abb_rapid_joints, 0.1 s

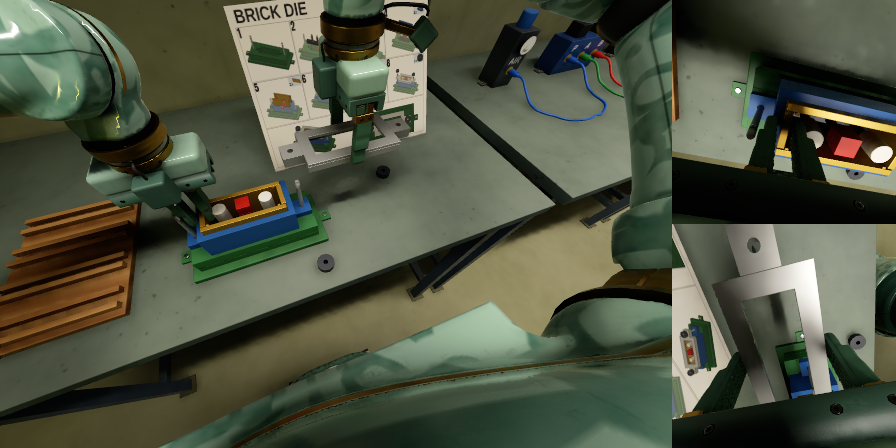R joints 123 38 -93 109 -110 115 -57, 468 -149 162, 0 0 -100, -100 -1 0, 80. L joints 125 32 -104 116 135 -96 110, 442 106 107, 1 0 -100, 1 -100 0, 16. Torso joints 229. Base. Camera 180 -24 397, 50 -18 -85, -35 -94 0
T_ROB_R: MoveAbsJ [122.6,38.3,-92.8,109.4,-110.3,114.7,-57.1], vmax, fine, tool0;
T_ROB_R: g_MoveTo 79.9;
T_ROB_L: MoveAbsJ [125.1,32.1,-103.8,115.8,134.8,-96.4,110.0], vmax, fine, tool0;
T_ROB_L: g_MoveTo 16.0;
Set_torso [228.5];
Set_base [0.0,0.0,0.0];

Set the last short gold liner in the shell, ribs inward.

T_ROB_R: MoveAbsJ [122.9,38.3,-92.6,109.4,-110.1,114.9,-57.2], vmax, fine, tool0;
T_ROB_R: g_MoveTo 69.9;
T_ROB_L: MoveAbsJ [126.1,32.0,-103.5,115.6,136.1,-96.8,110.0], vmax, fine, tool0;
T_ROB_L: g_MoveTo 22.5;
